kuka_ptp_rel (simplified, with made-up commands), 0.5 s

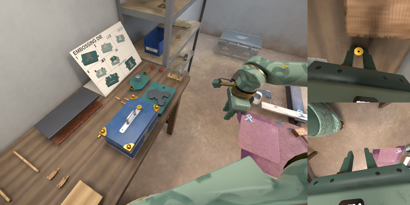R joints 87 87 -110 120 -127 81 -45, 310 -417 1017, 0 0 -100, 85 -53 0, 31. L joints 56 64 -110 46 -71 50 76, 321 637 838, -1 0 -100, 87 49 -1, 24. Torso joints 470. Base. Camera 100 -26 1501, 58 -21 -78, -34 -94 0

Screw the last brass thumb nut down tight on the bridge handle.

R: PTP_REL {A1 -0.01, A2 0.07, A3 -0.01, A4 0.03, A5 -0.01, A6 -0.03, A7 -0.02}
L: PTP_REL {A1 4.15, A2 3.52, A3 -1.92, A4 6.70, A5 -4.52, A6 0.01, A7 4.80}
L: GRIP(0.0)
